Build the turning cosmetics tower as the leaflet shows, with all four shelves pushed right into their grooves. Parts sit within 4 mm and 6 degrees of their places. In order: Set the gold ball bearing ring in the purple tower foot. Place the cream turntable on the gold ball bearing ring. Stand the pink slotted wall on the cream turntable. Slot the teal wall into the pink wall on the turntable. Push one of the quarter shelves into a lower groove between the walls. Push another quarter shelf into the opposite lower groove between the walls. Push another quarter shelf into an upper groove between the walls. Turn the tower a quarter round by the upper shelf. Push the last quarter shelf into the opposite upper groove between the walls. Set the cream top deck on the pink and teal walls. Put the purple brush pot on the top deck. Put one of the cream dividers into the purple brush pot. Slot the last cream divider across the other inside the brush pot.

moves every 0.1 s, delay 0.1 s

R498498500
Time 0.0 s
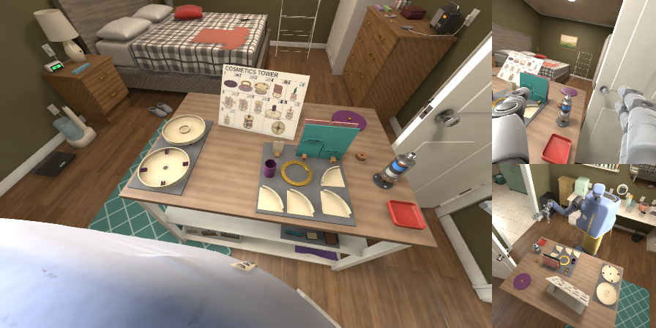C552 R647582288495507600598484506152t500408677i515590678m485590678e616657140 E530552

hold
hold
R499499499
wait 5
Rt500501500i500499500m500499500
R498498500t500509500i500491500m500491500
Rt500512500i500488500m500488500
Rt500511499i500489499m500489499
R499498500t500508499i500490499m500490499
Rt500506500i500489500m500489500
Rt500506500i500488500m500488500
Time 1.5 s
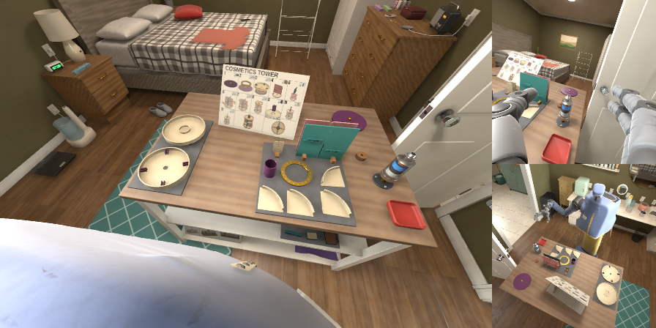C552 R647582288495507600598484506129t500423676i515575678m485575678e616657140 E530552

Rt500506500i500488500m500488500
Rt500507500i500488500m500488500
R498498499t500508500i500488500m500488500
R497497499t500509500i500488500m500488500
Rt500509500i500488496m500488496
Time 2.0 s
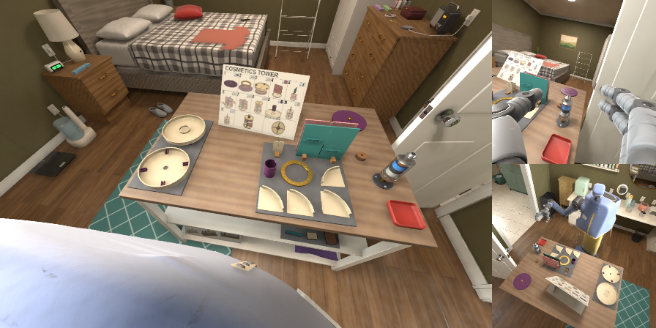C552 R647582288495507600598484506097t500435677i515554678m485554678e616657140 E530552

Rt500509500i500488491m500488491
Rt500510500i500487484m500487484
Rt500510500i500488487m500488487
Rt500511494i500489492m500489492
R498497500t500512488i500490497m500490497
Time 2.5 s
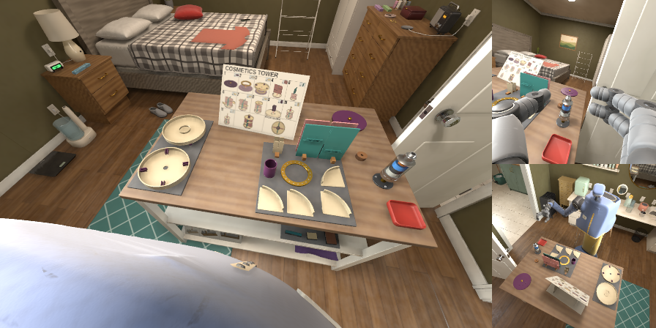C552 R647581288495507600598484506064t500448677i515535663m485535663e617657140 E530552

R498492500t500512484i500494499m500494499e498495499
R498487500t500512488i500496500m500496500e497489499
R498482500t500509494i500498500m500498500e496484499
R498479500t500507498e498481499
R499474500t500505500e502477499
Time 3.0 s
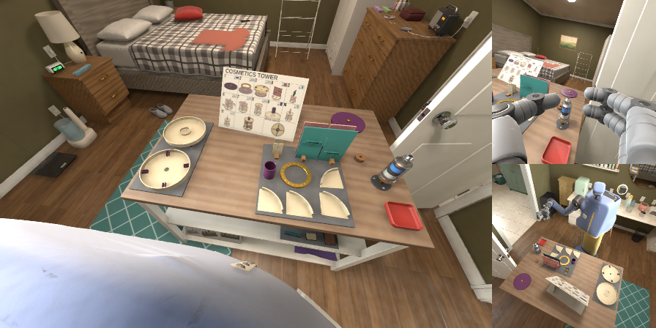C552 R647581288495507600598484506035t500468659i515525660m485525660e617657140 E530552

R499473500t500494502e502477499
R498474499t500503500e501478499
R498477499e498480499
R498479500e497481499
R498478500e498480499
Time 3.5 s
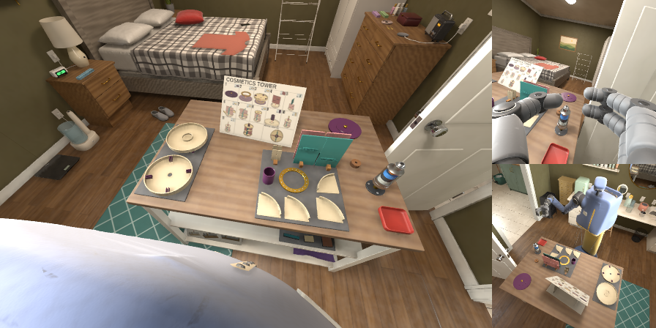C552 R647579288495507600598484506030t500472659i515525660m485525660e618655140 E530552

R498478500e498481499
R499479500e497481499
R499478500e497480500
R498478499e496480499
R498477499e497480499
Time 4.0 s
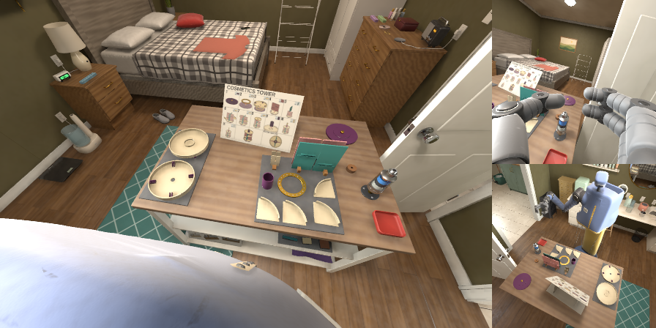C552 R647580288495507600598484506028t500474659i515525660m485525660e618654140 E530552

R498477500e497480499
R498477500e498479499
R498477500e498479499
R498477500e498480499
R498478500e497480499
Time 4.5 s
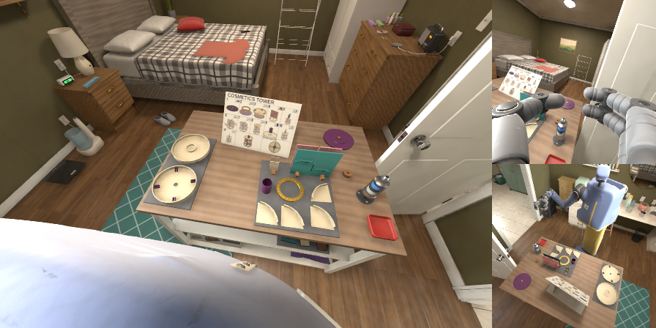C552 R647580288495507600598484506028t500474659i515525660m485525660e618655140 E530552

R499477499e497480499
R499477499e497479499
R498477500e497479499
R498477500e497479499
R498478500e496480499
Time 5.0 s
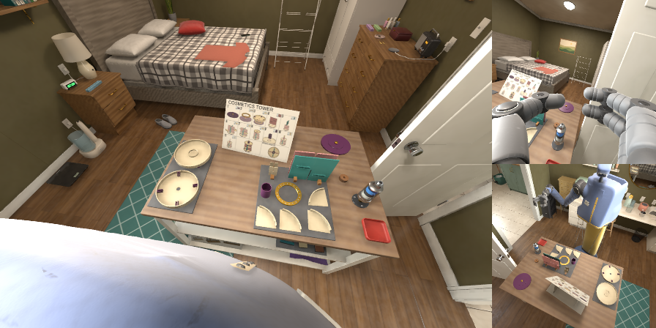C552 R647580288495507600598484506028t500474659i515525660m485525660e618656140 E530552

R498481500e494481499
R498485500e492485499
R498490499e494491499
hold
hold
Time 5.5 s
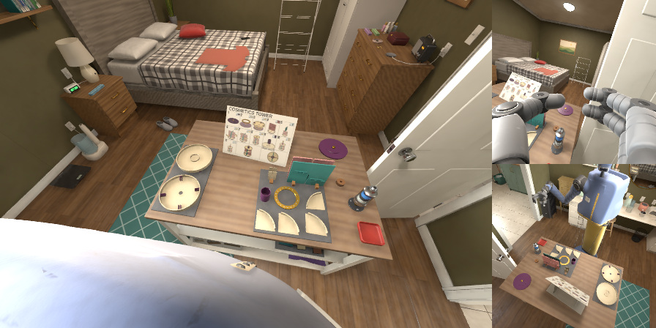C552 R647582288495507600598484506028t500474659i515525660m485525660e616657140 E530552

hold
hold
R498498500
B500500501
B501499508
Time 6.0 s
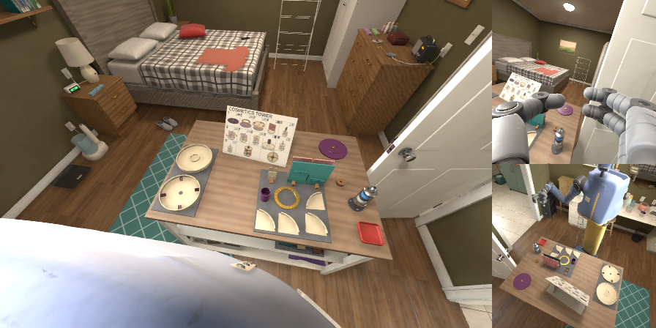C552 R647581288495507600598484506028t500474659i515525660m485525660e616657140 E530552

B501499519
B502498532
B503497544
B504496554
B505496563
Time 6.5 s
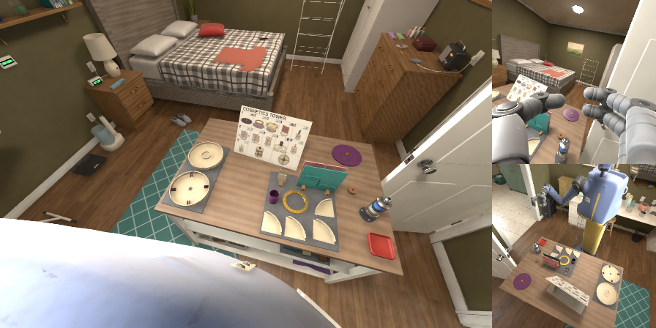C552 R647581288495507600598484506028t500474659i515525660m485525660e614657138 E530552

B506495571
B506495576
B506495581
B506496581
B506496580
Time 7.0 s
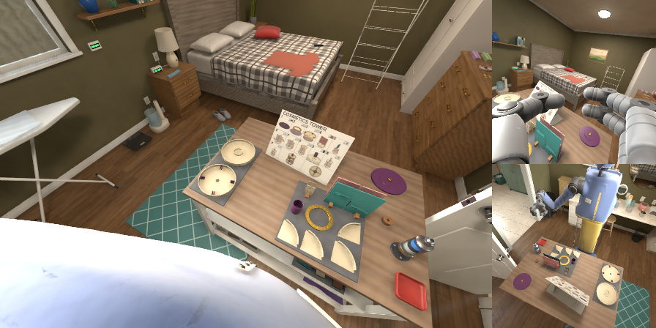C551 R645581292495506600599484506028t500474659i515525660m485525660e616657149 E530552

B506496576
B506495570
B505495562
B504495555
B503496544
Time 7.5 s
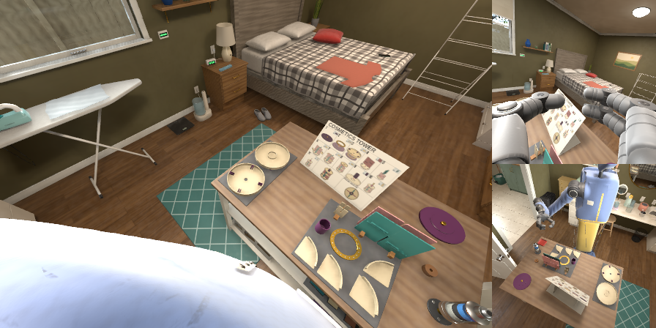C552 R644581292495507600598484506028t500474659i515525660m485525660e617657147 E530552

B502497532
B501498519
hold
hold
hold
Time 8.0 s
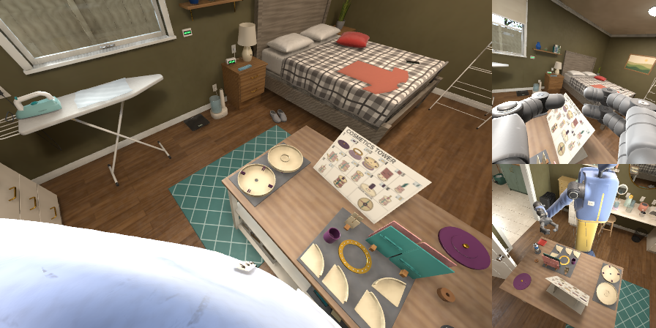C552 R644581293495507600598484506028t500474659i515525660m485525660e617657147 E530552

hold
hold
R500501503
R499501502 E489496
E465489
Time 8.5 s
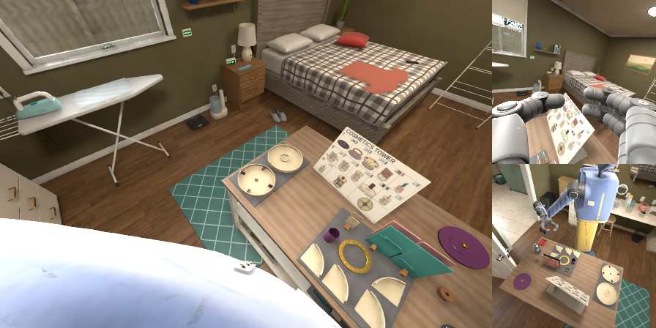C551 R645581293495507600598484506028t500474659i515525660m485525660e618657148 E530552

E431478
E398467
E373459
E362455
E365456
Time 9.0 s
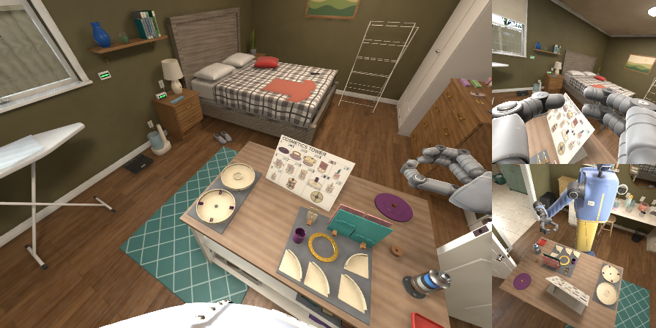C544 R604584346453507588587484547028t500474659i515525660m485525660e641660203 E505544

E382461
E412471
hold
hold
hold
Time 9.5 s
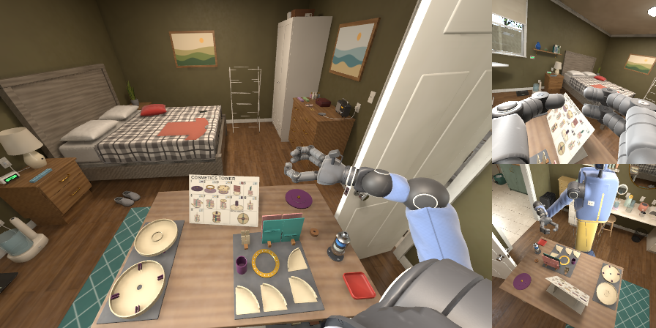C534 R533588380416507554552484584028t500474659i515525660m485525660e635663274 E475534

hold
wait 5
R496501502
R495502503
R493502503
R492503503500499499500e502501485
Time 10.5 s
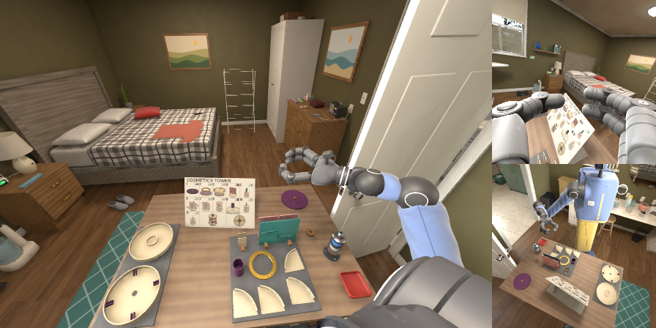C534 R530588381415507552551484584028t500474659i515525660m485525660e634663276 E474534

R491503504501499499500e504499485
R491503504e503500485
R489504504e502501486
R488505505500499499500e502500486
R487506505e503499487
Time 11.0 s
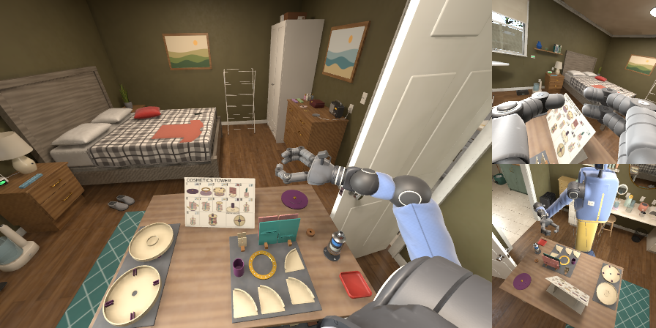C534 R527589382415507552550482585028t500474659i515525660m485525660e636662278 E474534

R486506505501499499500e504498486
R485507505501499499500e505499487
R484508506501498499500e504498488
R483509506500498499500e504498488
R482510506500499498500e505497488
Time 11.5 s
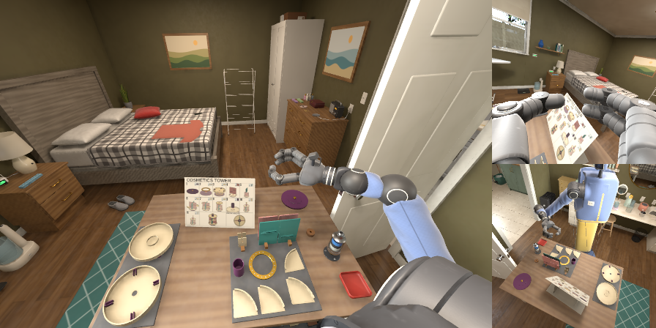C534 R521592384414508550548480586028t500474659i515525660m485525660e638659280 E474534

R481511506500499498500e507496489
R480513505500499498500e507496488
R480514505500499498500e508496488
R479515504500498498500e508495488
R478517505500498498500e509494488
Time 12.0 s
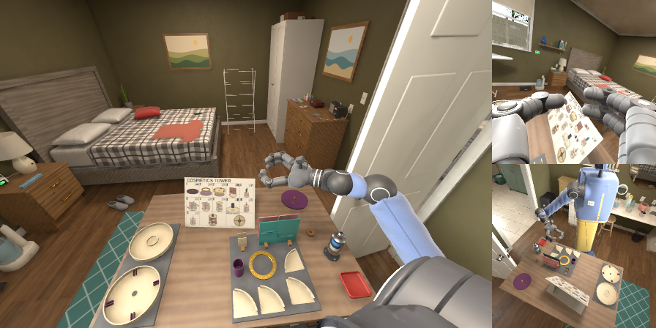C534 R511599387413511548545478587028t500474659i515525660m485525660e641655285 E474534

R478519504500499498500e509494488
R478522503500499497500e511493488
R478523502500499497500e511492488
R478525502499499497500e511490488
R478528501499499496500e512490489
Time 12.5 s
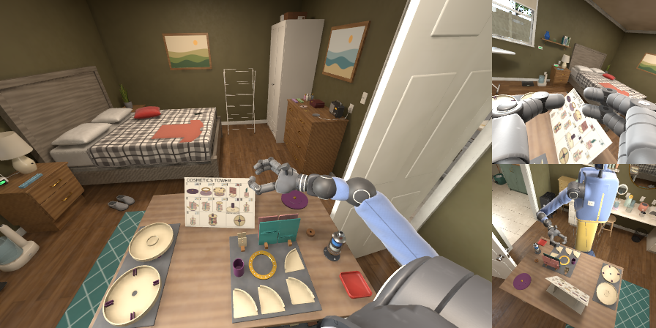C534 R502607388412514546542476588028t500474659i515525660m485525660e644651289 E474534

R478530500499499496500e513488489
R479533498498500496500e515487489
R480535497498500495500e516486489
R481537495498500494500e516485490
R483540494498500494500e517482490
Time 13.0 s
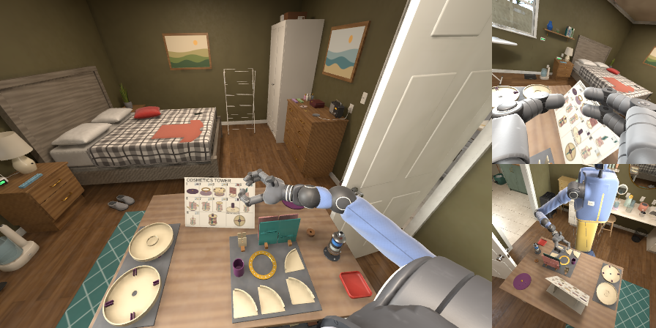C534 R492625386413522544539475589028t500474659i515525660m485525660e647645294 E474534

R485544493498500494500e519481490
R488546491498500493500e520479490
R490548489497500492500e520477492
R492550486497500492500e521474494
R494551484498500491500e521473496
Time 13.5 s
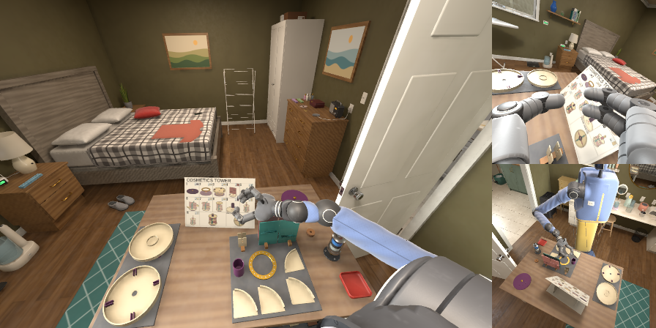C534 R486648381417534543536474590028t500474659i515525660m485525660e651639298 E474534

R496550483499499490500e520471499
R495546483500497490500e518470503
R493539483502494490500e516471508
R489527485505492491500e514472513
R486517489507490492500e512473515
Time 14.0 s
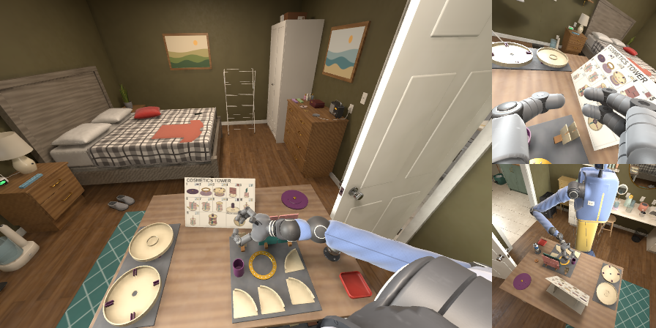C534 R484671372421547540526467591028t500474659i515525660m485525660e652634304 E474534

R485508493508490494500e510474515
R485504494508490495500e509475515
R485501495508489495500e509476515
R485499496508489496500e509475515
R485498496508489496500e509475514
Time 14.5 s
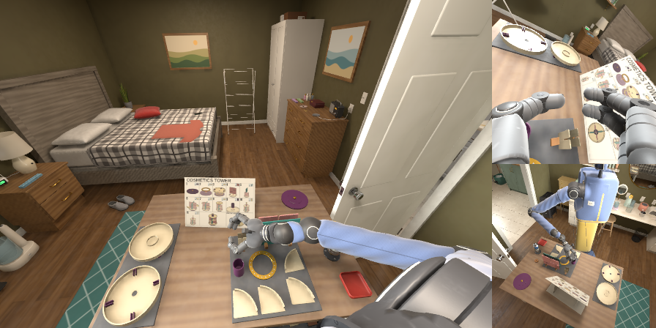C534 R477673367419549532505451587028t500474659i515525660m485525660e649631314 E474534

R485498496509489496500e509475513
R486498496509489496500e509475513
R487498497509489497500e509474513
R488498497509489497500e510473513
R489498497510489496500e510472512
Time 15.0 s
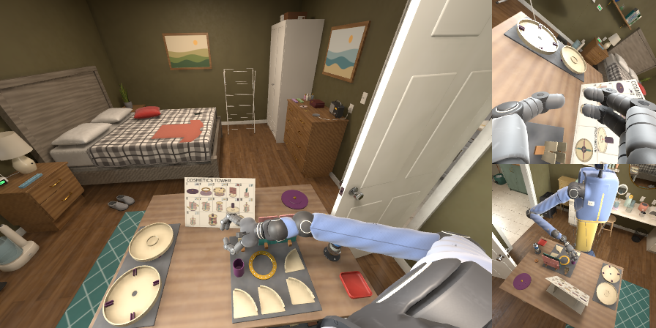C534 R471671365417549526488438578028t500474659i515525660m485525660e646628322 E474534

R490499497510489496500e509473511
R490499498510489496500e510472511
R491500498510489496500e510472511
R492499498510489496500e510472510
R493500498509490496500e511472509
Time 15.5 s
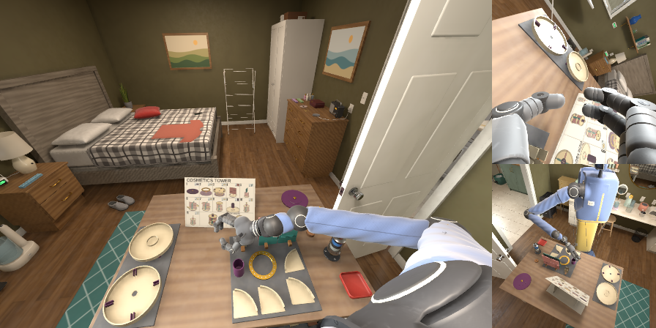C534 R466670363416551519469426560028t500474659i515525660m485525660e643623331 E474534

R494500499510490496500e511471509
R495500499510489496500e511471508
R496500499510489496500e512471507
R497500500510489496500e512470506
R498500500510490496500e512471505
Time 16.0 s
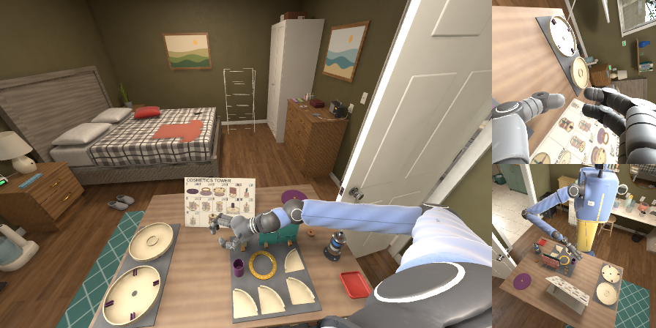C534 R464669361416553512454419536028t500474659i515525660m485525660e640615341 E474534

R498500501510490497500e512470504
R499501500509490497500e512471503
R500501501509490496500e512471503
R501501501510490496500e512471502
R501501502510490496500e512472501
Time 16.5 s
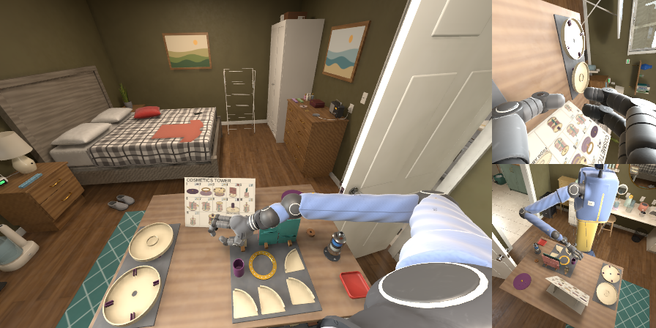C534 R465669361418556508445418514028t500474659i515525660m485525660e639608346 E474534

R502501502509490496500e513472500
R502501502509490496500e513473499
R503501502509491496500e513474498
R502502501508491496500e512476498
R502503499507491496500e511476498
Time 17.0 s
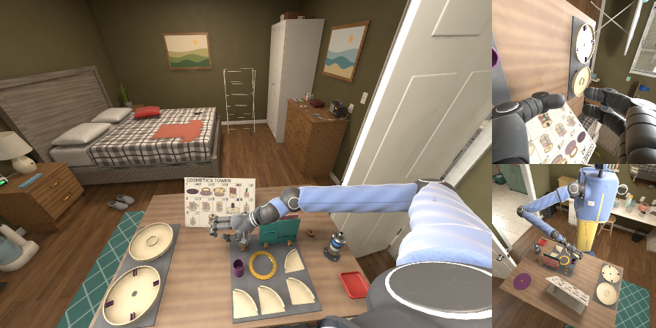C534 R467669362421561504439421487028t500474659i515525660m485525660e638599352 E474534

R501503497506491496500e510477498
R500504495505491496500e509479499
R499505492504491495500e508481500
R499505490504492495500e508482499
R499505488503492494500e505482501
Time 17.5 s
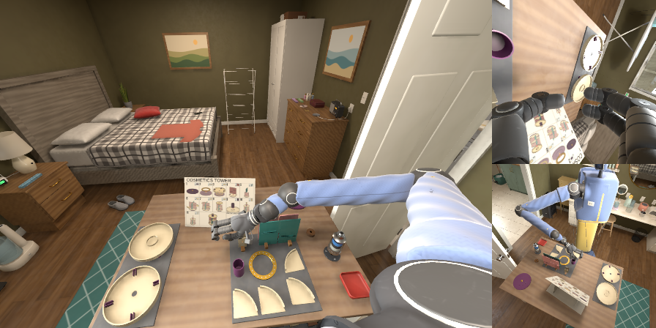C534 R468670359424565498438427471028t500474659i515525660m485525660e636594356 E474534

R499507486502492494500e505484501
R498507484501492493500e504487502
R499507484501492493500e502485503
R500507484501492493500e501485503
R502507485500493492500e501485503
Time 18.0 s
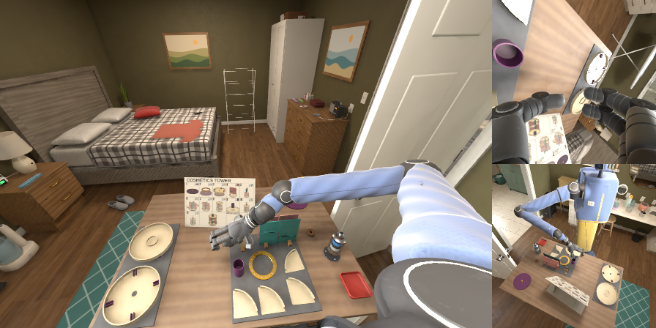C534 R469673351432573491436435459028t500474659i515525660m485525660e630590362 E474534

R503507485500493492500e501485503
R503507486501493492500e501486503
R505507487502493492500e502486502
R507506489502493492500e502485501
R507505491502493492500e503485501
